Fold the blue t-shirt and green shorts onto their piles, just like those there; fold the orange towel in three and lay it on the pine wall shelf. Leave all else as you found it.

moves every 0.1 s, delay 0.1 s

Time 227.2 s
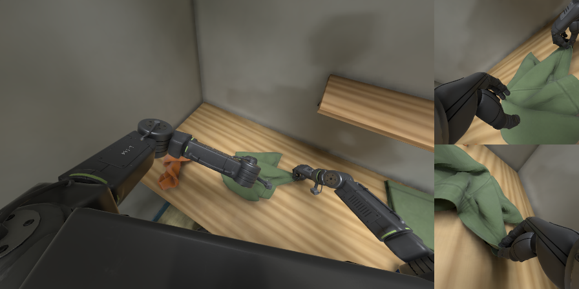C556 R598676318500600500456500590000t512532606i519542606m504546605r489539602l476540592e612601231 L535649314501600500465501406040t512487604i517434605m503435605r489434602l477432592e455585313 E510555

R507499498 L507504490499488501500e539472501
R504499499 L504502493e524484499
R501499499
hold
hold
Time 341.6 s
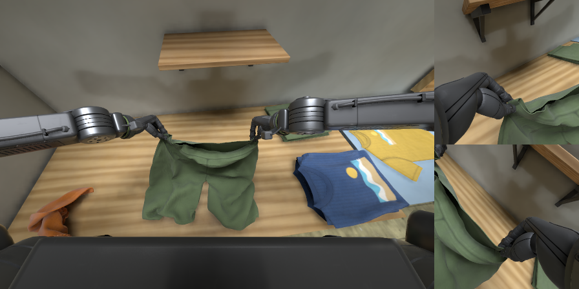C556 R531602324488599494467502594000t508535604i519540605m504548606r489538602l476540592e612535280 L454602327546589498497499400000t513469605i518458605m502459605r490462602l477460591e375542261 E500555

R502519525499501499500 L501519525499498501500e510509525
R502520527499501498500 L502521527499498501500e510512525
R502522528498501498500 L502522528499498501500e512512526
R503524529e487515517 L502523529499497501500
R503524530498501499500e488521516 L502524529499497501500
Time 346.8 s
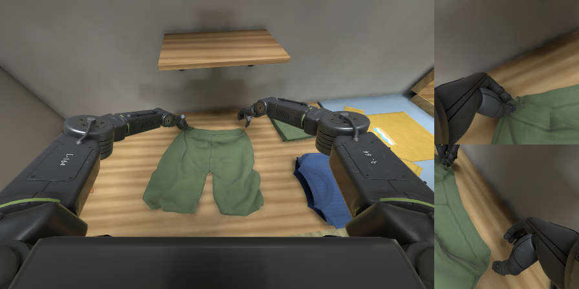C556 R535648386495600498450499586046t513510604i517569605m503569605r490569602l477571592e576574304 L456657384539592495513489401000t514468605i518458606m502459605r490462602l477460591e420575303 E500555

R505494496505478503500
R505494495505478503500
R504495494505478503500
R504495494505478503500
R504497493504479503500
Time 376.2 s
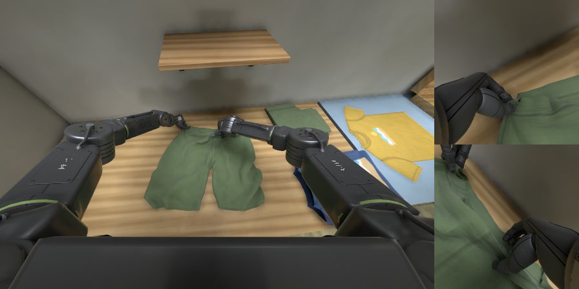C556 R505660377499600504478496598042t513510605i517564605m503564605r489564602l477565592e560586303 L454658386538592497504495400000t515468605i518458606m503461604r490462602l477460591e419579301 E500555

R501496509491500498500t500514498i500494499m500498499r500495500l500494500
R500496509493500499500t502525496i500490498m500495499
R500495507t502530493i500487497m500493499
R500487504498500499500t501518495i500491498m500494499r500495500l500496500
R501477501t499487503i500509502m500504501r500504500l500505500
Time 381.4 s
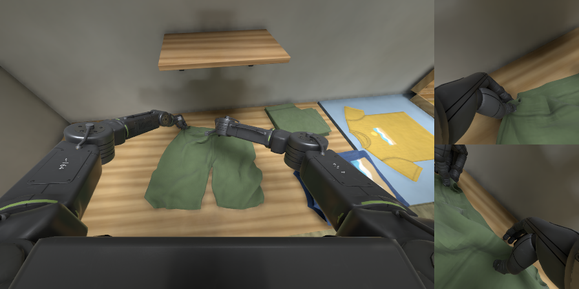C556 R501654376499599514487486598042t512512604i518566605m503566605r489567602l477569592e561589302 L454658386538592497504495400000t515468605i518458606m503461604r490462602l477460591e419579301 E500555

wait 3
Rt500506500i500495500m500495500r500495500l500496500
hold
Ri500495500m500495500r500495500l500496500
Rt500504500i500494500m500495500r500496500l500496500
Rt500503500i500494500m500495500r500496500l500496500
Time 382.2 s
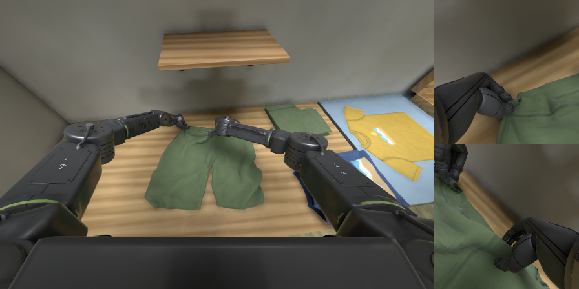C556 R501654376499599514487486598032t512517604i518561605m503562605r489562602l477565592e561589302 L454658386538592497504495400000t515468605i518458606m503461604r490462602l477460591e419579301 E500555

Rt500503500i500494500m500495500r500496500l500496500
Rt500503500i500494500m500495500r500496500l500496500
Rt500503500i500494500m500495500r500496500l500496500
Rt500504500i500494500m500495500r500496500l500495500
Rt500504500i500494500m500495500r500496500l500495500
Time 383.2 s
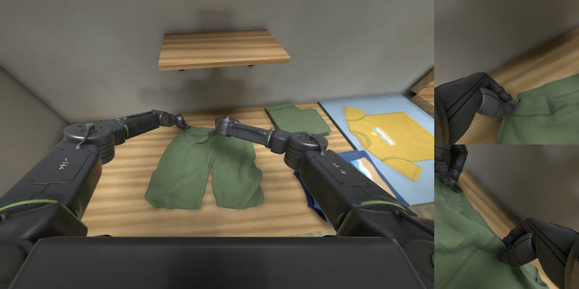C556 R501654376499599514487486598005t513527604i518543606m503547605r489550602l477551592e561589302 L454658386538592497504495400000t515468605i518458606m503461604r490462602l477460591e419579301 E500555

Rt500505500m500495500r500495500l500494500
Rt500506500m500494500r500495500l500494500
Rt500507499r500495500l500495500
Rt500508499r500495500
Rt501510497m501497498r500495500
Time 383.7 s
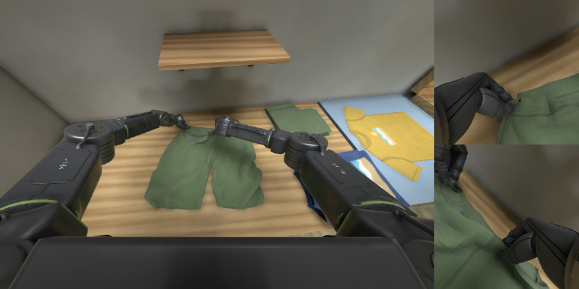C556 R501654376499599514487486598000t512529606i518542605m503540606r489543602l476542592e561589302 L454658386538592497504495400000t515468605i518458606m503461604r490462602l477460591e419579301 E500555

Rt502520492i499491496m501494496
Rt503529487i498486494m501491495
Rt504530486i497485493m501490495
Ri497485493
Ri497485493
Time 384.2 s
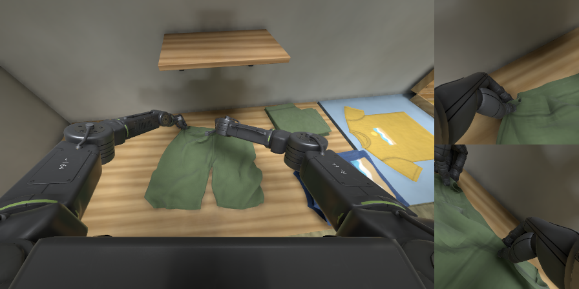C556 R501654376499599514487486598000t513532605i519542605m505540606r489538602l476540592e561589302 L454658386538592497504495400000t515468605i518458606m503461604r490462602l477460591e419579301 E500555

hold
Ri497484492
hold
hold
Rt504529486
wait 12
R501499497502500501500
R501499495504500501500
R501499493505500501500
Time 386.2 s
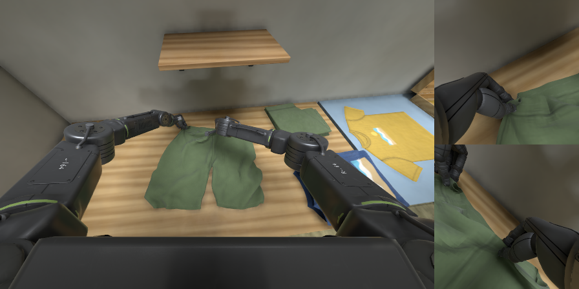C556 R501654376498599514487486598000t512533605i518542605m504540607r489538602l476540592e561589302 L454658386538592497504495400000t515468605i518458606m503461604r490462602l477460591e419579301 E500555

R501499491506500501500
R501499490507500501500
R501499488508500501500
R501500486509500501500
R501500485509500501500
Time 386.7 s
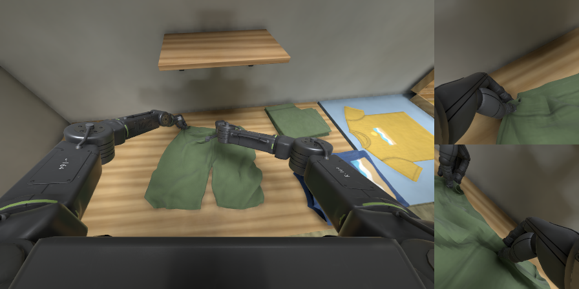C556 R501654373497597524487476596000t512533605i518542605m504540607r489538602l476540592e565592299 L454658386538592497504495400000t515468605i518458606m503461604r490462602l477460591e419579301 E500555

R501500485509500501500m501490494
R501500484509500501500e508508493
R501502484509500501500
R501504483509500501500
R501506483508500502500
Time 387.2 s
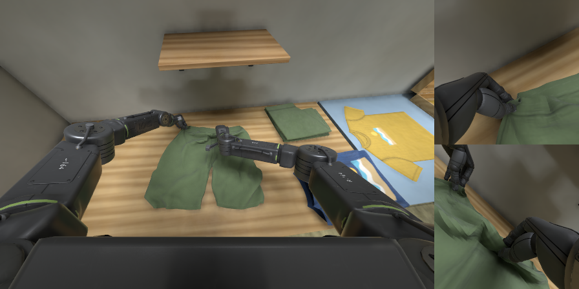C556 R501654367496593537488463592000t512533605i518542605m502540606r489538602l476540592e569596296 L454658386538592497504495400000t515468605i518458606m503461604r490462602l477460591e419579301 E500555

R501508483507500501500
R501508484507500501500
R501508485506500501500
R501505490
hold
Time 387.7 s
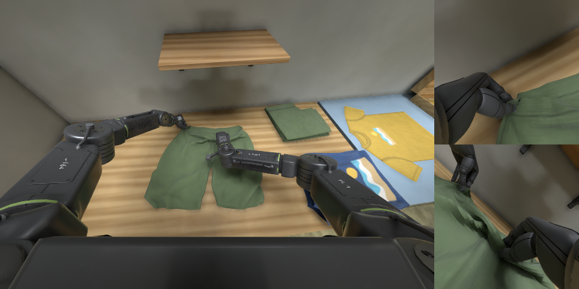C556 R502658361494589546489454588000t512533605i518542606m502540606r489538602l476540592e571601291 L454658386538592497504495400000t515468605i518458606m503461604r490462602l477460591e419579301 E500555

hold
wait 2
R500500500499500500500
R500501502498500500500
R500501504497500500500
R501501506497500499500
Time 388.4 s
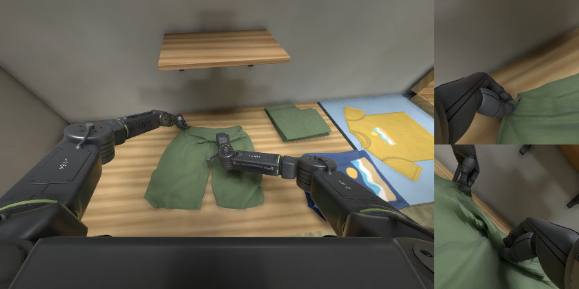C556 R501658361494589546489454588000t512533605i518542606m502540606r489538602l476540592e571602291 L454658386538592497504495400000t515468605i518458606m503461604r490462602l477460591e419579301 E500555

R501500508497500499500
R501500509496500499500
R501499511496500500500
R501499512496500500500
R501499513496500500500
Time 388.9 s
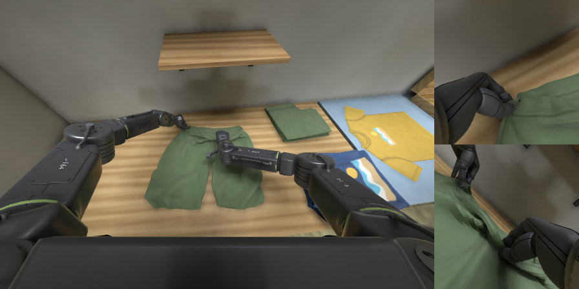C556 R502659364495591542488458590000t512533605i518542605m502540606r489538602l476540592e570600292 L454658386538593497504495400000t515468605i518458606m503461604r490462602l477460591e419579301 E500555

R500500514495500499500e490491510
R500500514495500499500e490490510
R500500513495500499500
R501499511495500500500
R501499509495500500500
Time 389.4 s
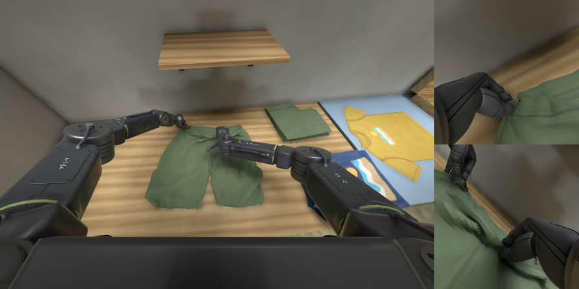C556 R502659370496594535488465593000t512533605i518542605m502540606r489538602l476540592e567597296 L454657386538593497504495400000t515468605i518458606m503461604r490462602l477460591e419579301 E500555

R501499506495500499500
R501500504495500499500
R500500503494500499500
R500500503494500500500
R500500502494500500500
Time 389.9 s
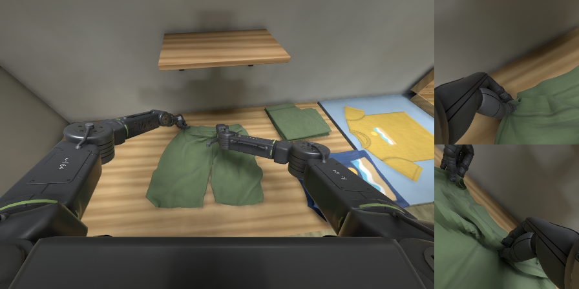C556 R502659373497596527488472595000t512533605i518542605m502540606r489537602l476540592e564595298 L454657386538593497504495400000t515468605i518458606m503461604r490462602l477460591e419579301 E500555

R501500502495500499500
R501500502495500499500
R501500502495500499500
R501500502494500499500
R501501502494500499500
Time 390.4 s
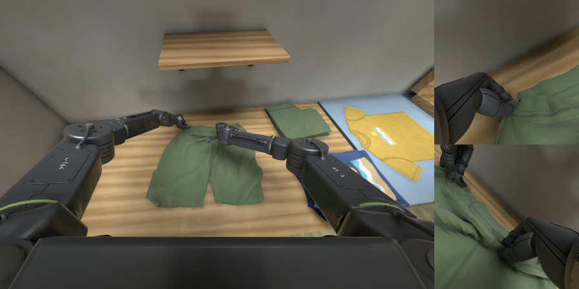C556 R502659374498598519487480597000t512533605i518542605m502540606r489538602l476540592e563593300 L454657386538593497504495400000t515468605i518458606m503461604r490462602l477460591e419579301 E500555

R500501501494500499500
R500501501495500500500
R500501501495500500500
R501501501495500500500
R501501501495500499500
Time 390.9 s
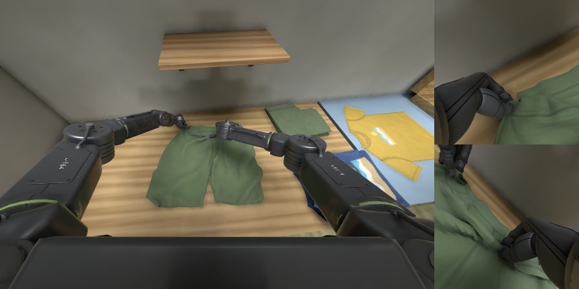C556 R502659374498599511487488599000t512533605i518542605m502539606r489538602l476540592e561591301 L454657386538593497504495400000t515468605i518458606m503461604r490462602l477460591e419579301 E500555

R501501501495500499500
R500502501495500499500
R500502501495500500500
R501502500496500500500
R501502500496500500500
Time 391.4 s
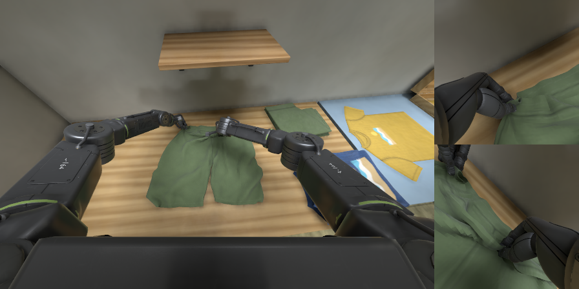C556 R502659375500600504487496599000t512533605i518542605m502539606r489538602l476540592e558589302 L454657386538593497504495400000t515468605i518458606m503461604r490462602l477460591e419579301 E500555

R501502500496500499500
R500502500496500499500
hold
R501502500497500500500
hold
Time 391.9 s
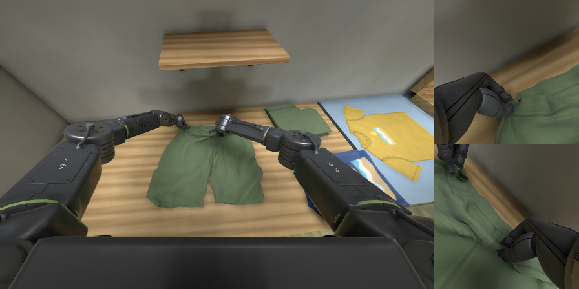C556 R502659375500600499487501599000t512533605i518542605m502539606r489538602l476540592e556588303 L454657386538593497504495400000t515468605i518458606m503461604r490462602l477460591e419579301 E500555

hold
hold
hold
R501503500t504525488i498487494m502494496r500503501l499502500
R500503501t502508496i500501499m501506499r499511502l498510501
R500502502t501488499i500516501m500521500r499522501l498522501
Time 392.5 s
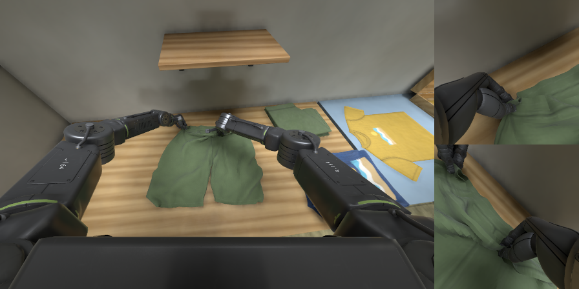C556 R502659375500600497487503599000t512533605i519542605m502540606r489538602l476540592e555588303 L454657386538593497504495400000t515468605i518458606m503461604r490462602l477460591e419579301 E500555

R500502502t500480500i499521500m500521500r499523500l501524500
R500501502t501477500i498523499m501518499r501515499
R500500502t500481500i497520498m502517499r501509499
R500500502t500493500i497516498m502514499r501505499l501503499
R500500502t500501500i498510499m501511499
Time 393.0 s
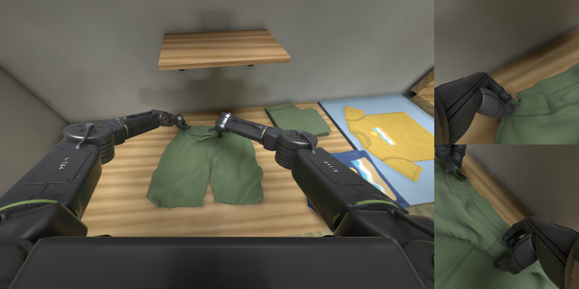C556 R502660376500600497487503599040t513512604i518565604m503563604r489563602l476566592e554588303 L454657386538592497504495400000t515468605i518458606m503461604r490462602l477460591e419579301 E500555

R501500502m500506500
R501500502t500510499i501497501m499500501r500499500l500499500
R501499502t501518497i501489501m499495501
R500500502t502525494i501484500m500492500
R500500502t502522494i500486499m500492500r500499500l500499500
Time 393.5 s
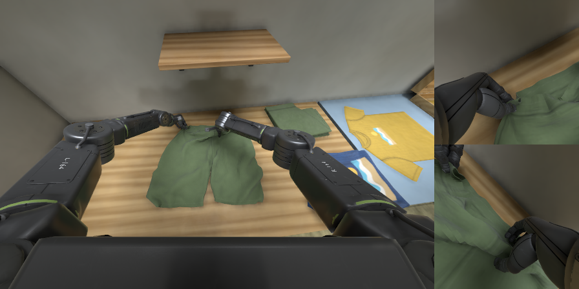C556 R502660378500600497487503599038t513519603i517570604m504570604r489565602l477567592e552588303 L454657386538592497504495400000t515468605i518458606m503461604r490462602l477460591e419579301 E500555

R500500502t501510498i500491500m500494500r500496500l500496500
Rt499499502i500497501m500496501r500494500l500494500
R501499501t499494504i500500501r500494500l500494500
Rt499494503m500497501r500494500l500495500
R501498500t499495501r500495500l500496500
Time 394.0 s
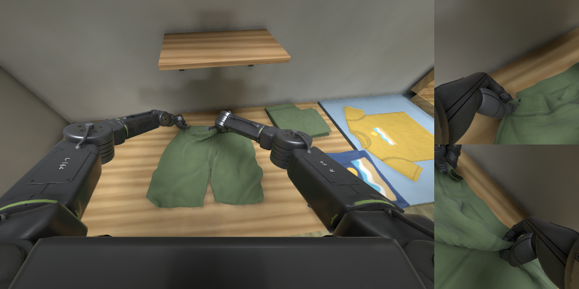C556 R501660379500600497487503599012t514534601i517556604m504561604r489559602l477561592e550588303 L454657386538592497504495400000t515468605i518458606m503461604r490462602l477460591e419579301 E500555

R501489499t500497501l500496500
R501479499t500497501r500498500e508488506
R501471499500499500500t500497501
R502468498501497500500i501501501
R503470496502493501500t500489501i501505501m500503500r500508500l500508500
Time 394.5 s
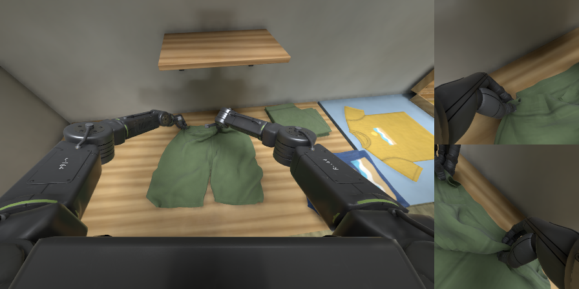C556 R501655379500600497487503599017t513528604i517557605m504559605r489554602l476556592e553585304 L454658386538592497504495400000t515468605i518458606m503461604r490462602l477460591e419579301 E500555

R506473496503489501500t500486501i500508500m500507500r500512500l500511500
R510476495503486501500i500507500r500509500l501510500
R515477493504484502500r500505500l501506500
R519480491504484502500
R523483490504484502500
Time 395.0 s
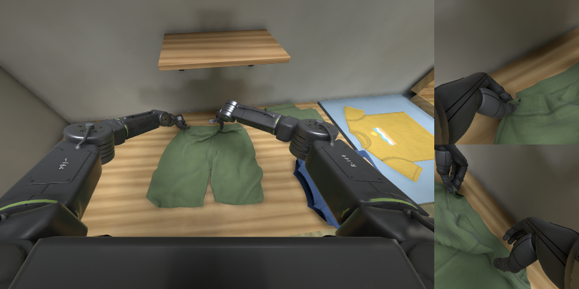C556 R504644378500600501472499596038t513514605i518565605m504565605r489565602l477567592e565580305 L454658386538592497504495400000t515468605i518458606m503461604r490462602l477460591e419579301 E500555

R525486490504485501500
R526489490503486502500
R525493490503487502500e529493492
R523496490503489501500e525493492
R516498492502493501500
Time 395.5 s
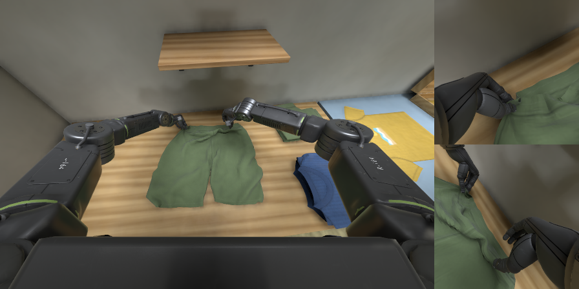C556 R513638375496600506452493587039t513514605i518565605m504566605r489566602l477568592e580577302 L454658386538592497504495400000t515468605i518458606m503461604r490462602l477460591e419579301 E500555

hold
hold
hold
hold
R502499498 L501499499t501476488i498515493m501502498r499498500l499498501
R505498497 L501498500t499492496i499501499m500491501r499490501l497490502
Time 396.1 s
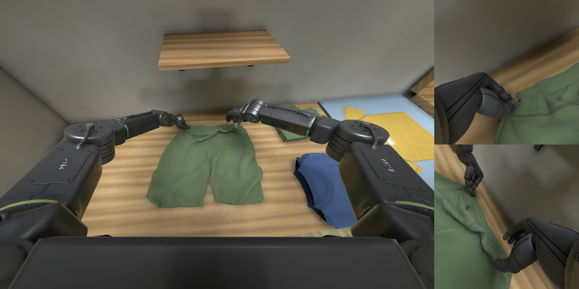C556 R517638373495600508447491584039t513514605i518565605m504566605r489566602l477568592e585576300 L454658386538593497504495400000t515468605i518458606m503461604r490462602l477460591e419579301 E500555

R507497496499500499500 L501498501t498511499i500483501m500481502r498475502l498478501
R508497496 L500498502t498518500i500483500m500478502r499479500l500477500
R508497495499501499500 L500498502t499521500i500479498m501483500r501487499l502484499
R509497495 L500498502t500512501i500489499m500490500r502493498l502492499
R509497495 L500498501t500504500
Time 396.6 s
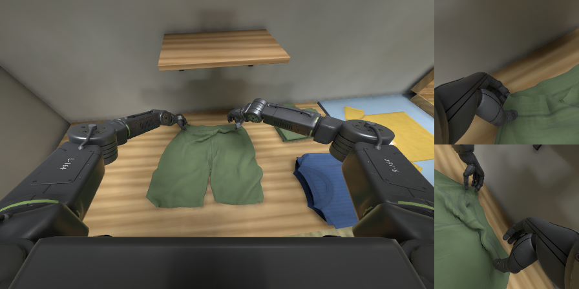C556 R520637372496600507447492584039t513514605i518565605m504566605r489566602l477568592e587576299 L454658387538593497504495400030t513482604i518440606m503440606r488439603l476436593e420580301 E500555

R509496495499501500500 L501498501
R510496494 L500498502i500501500
R510496494499501500500 L500498502
R511496494499501499500 L500499502
R511496494 L501498501
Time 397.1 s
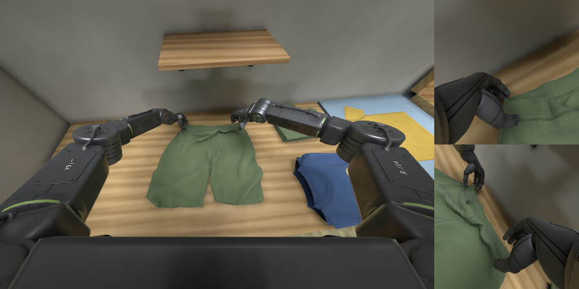C556 R523636371496600506448493585039t513514605i518565605m504566605r489566602l477568592e590575297 L454657388538593497504495400039t513486604i518435605m503435606r490435602l477434592e423581301 E500555

R512496494499501499500 L501498501
R512496494 L500497501
R512496494499501500500 L500490501501501502500
R511496494499501500500 L500483500502502505500
R512496493499502499500 L499476498503503507500
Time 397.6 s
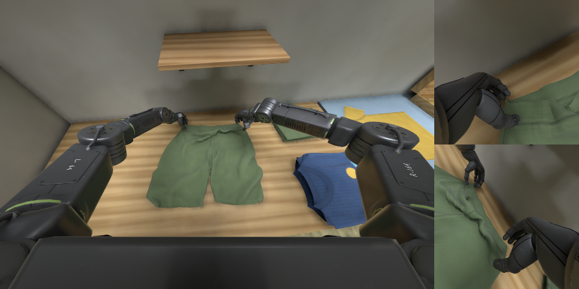C556 R528635369497600505449495586039t513514605i518565605m504566605r489566602l477568592e594573295 L454657390538593497504495400039t513486604i518436605m503435606r490435602l477434592e424582302 E500555

R512496493 L498474497503503509500
R512496493499501499500 L497474496503504509500
R512496494499501499500 L496475495503504509500e490470504
R511496494 L493475492502504508500
R511496494499501500500 L491475488501504508500
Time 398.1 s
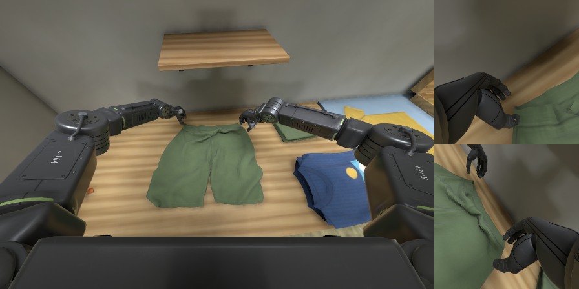C556 R534633366498600503451496587039t513514605i518565605m504566605r489566602l477568592e598572293 L453647390526597500499500400039t513486604i518436605m503435606r490435602l477434592e418571304 E500555

R511496494499501500500 L488476483500504508500
R511496494 L486477479500504508500
R511496494499501499500 L483479474500504508500e473479488
R510496494499501499500 L482480470500503507500e469482483
R509497494499501499500 L480483467500503507500e467485479
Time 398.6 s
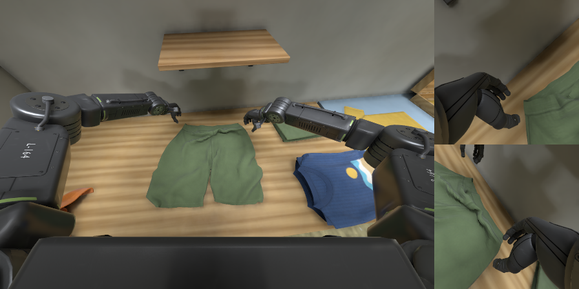C556 R539632364499600502452498588039t513514605i518565605m504566605r489566602l477568592e602571290 L447638384515599500494501400039t513486604i518436605m503435606r490435602l477434592e409558301 E500555

R509497495 L479485466500503507500
R508497495499501500500 L478488465500504507500
R508497496e503494499 L478490465500503506500
R507497496499501500500e503494499 L479493466500503506500
R507497496 L482496469500502505500
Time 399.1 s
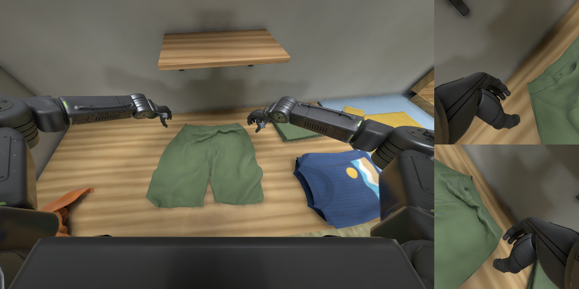C556 R542631363499600501453499588039t513514605i518565605m504566605r489566602l477568592e604569289 L438631370505600500489501401039t513486604i518436605m503435606r490435602l477434592e396552292 E500555

L488497479
hold
L498499496
hold
hold
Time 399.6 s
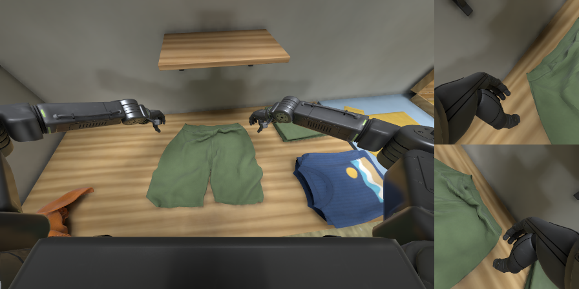C556 R544630362500600500454500589039t513514605i518565605m504566605r489566602l477568592e605568288 L433630363500600500487500401039t513486604i518436605m503435606r490435602l477434592e390551286 E500555

hold
B496500500
B485500500
B470501500
B456502500
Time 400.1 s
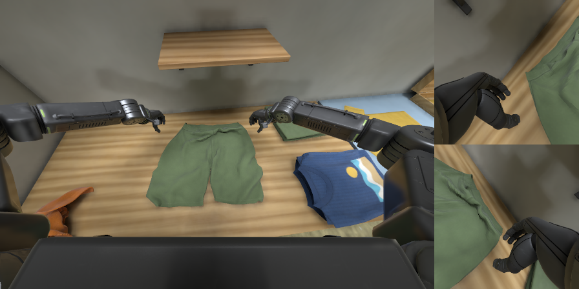C556 R544630362500600500454500589039t513514605i518565605m504566605r489566602l477568592e606568286 L433631362500600500487500401039t513486604i518436605m503435606r490435602l477434592e389551283 E500555

B447502500
B442502500
B443502500
B450501500
B462501500
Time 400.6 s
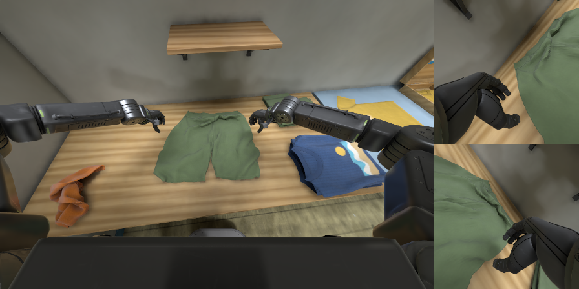C556 R544630362500600501454499589039t513514605i518565605m504566605r489566602l477568592e606568289 L433630363500600501487501401039t513486604i518436605m503435606r490435602l477434592e389551287 E500555

B476501500
hold
hold
hold
hold
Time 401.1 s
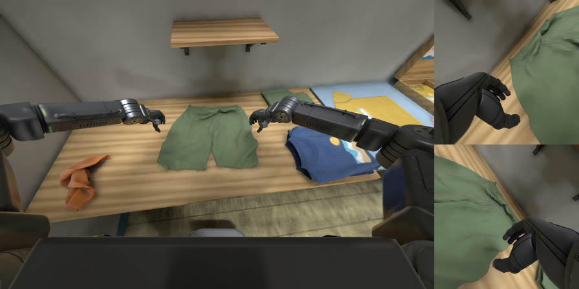C556 R544630363500600500454500589039t513514605i518565605m504566605r489566602l477568592e605568289 L433630363500600500487500401039t513486604i518436605m503435606r490435602l477434592e390551287 E500555

hold
hold
hold
hold
hold
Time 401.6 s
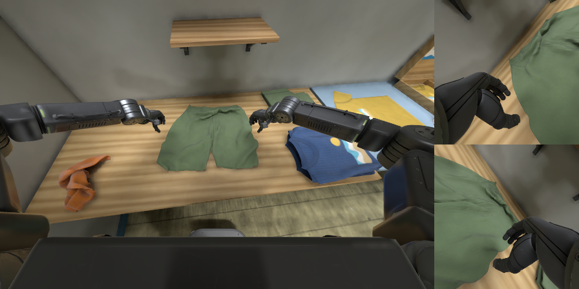C556 R544630362500600500454500589039t513514605i518565605m504566605r489566602l477568592e605568288 L433630363500600500487500401039t513486604i518436605m503435606r490435602l477434592e390551286 E500555

hold
hold
R503501492501497501500 L498501490501504500500
R506504485502494501500 L495504482502507499500
R509508478502491502500 L493508473503511499500
